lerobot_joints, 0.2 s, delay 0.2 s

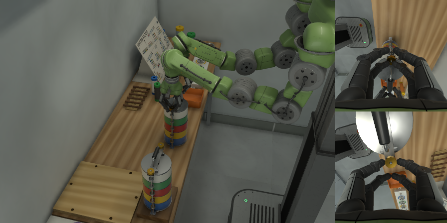R joints -13 15 49 52 112 156 136, 564 -87 259, 0 -1 -100, 98 -19 0, 24, tips 18 -20 146, 18 20 146, -18 7 143, -18 -8 143. L joints -13 10 69 30 127 139 -41, 571 84 272, 2 -2 -100, 100 -1 2, 6, tips 18 11 147, 18 -11 147, -18 -11 146, -18 11 146. Torso joints 839. Base. Camera 293 1244 1224, 19 -75 -63, -97 -24 -1
{"right_j1.pos": -12.9, "right_j2.pos": 14.6, "right_j3.pos": 49.2, "right_j4.pos": 51.7, "right_j5.pos": 112.5, "right_j6.pos": 156.2, "right_j7.pos": 136.4, "right_grip.pos": 19, "right_thumb_x.pos": 17.5, "right_thumb_y.pos": -20.1, "right_thumb_z.pos": 146.2, "right_index_x.pos": 18.4, "right_index_y.pos": 20.2, "right_index_z.pos": 146.4, "right_middle_x.pos": -18.4, "right_middle_y.pos": 7.4, "right_middle_z.pos": 143.2, "right_ring_x.pos": -18.4, "right_ring_y.pos": -8.2, "right_ring_z.pos": 142.9, "left_j1.pos": -12.6, "left_j2.pos": 10.5, "left_j3.pos": 68.9, "left_j4.pos": 30.2, "left_j5.pos": 127.5, "left_j6.pos": 139.2, "left_j7.pos": -41.3, "left_grip.pos": 5, "left_thumb_x.pos": 18.4, "left_thumb_y.pos": 11.3, "left_thumb_z.pos": 146.8, "left_index_x.pos": 18.4, "left_index_y.pos": -10.7, "left_index_z.pos": 146.7, "left_middle_x.pos": -18.4, "left_middle_y.pos": -10.7, "left_middle_z.pos": 146.1, "left_ring_x.pos": -18.4, "left_ring_y.pos": 10.6, "left_ring_z.pos": 146.3, "t1.pos": 838.6, "forward.pos": 0.0, "left.pos": 0.0, "turn_left.pos": 0.0}

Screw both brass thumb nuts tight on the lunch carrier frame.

{"right_j1.pos": -12.7, "right_j2.pos": 16.8, "right_j3.pos": 51.6, "right_j4.pos": 44.0, "right_j5.pos": 119.8, "right_j6.pos": 147.9, "right_j7.pos": 102.4, "right_grip.pos": 26, "right_thumb_x.pos": 18.7, "right_thumb_y.pos": -23.8, "right_thumb_z.pos": 146.2, "right_index_x.pos": 18.4, "right_index_y.pos": 24.5, "right_index_z.pos": 146.4, "right_middle_x.pos": -18.4, "right_middle_y.pos": 23.3, "right_middle_z.pos": 146.1, "right_ring_x.pos": -18.4, "right_ring_y.pos": -22.8, "right_ring_z.pos": 145.8, "left_j1.pos": -13.0, "left_j2.pos": 10.9, "left_j3.pos": 66.2, "left_j4.pos": 30.4, "left_j5.pos": 128.0, "left_j6.pos": 137.2, "left_j7.pos": -39.6, "left_grip.pos": 5, "left_thumb_x.pos": 18.4, "left_thumb_y.pos": 11.4, "left_thumb_z.pos": 147.3, "left_index_x.pos": 18.4, "left_index_y.pos": -11.0, "left_index_z.pos": 146.9, "left_middle_x.pos": -18.4, "left_middle_y.pos": -15.7, "left_middle_z.pos": 150.1, "left_ring_x.pos": -18.4, "left_ring_y.pos": 16.6, "left_ring_z.pos": 149.2, "t1.pos": 837.5, "forward.pos": 0.1, "left.pos": 0.1, "turn_left.pos": 0.0}
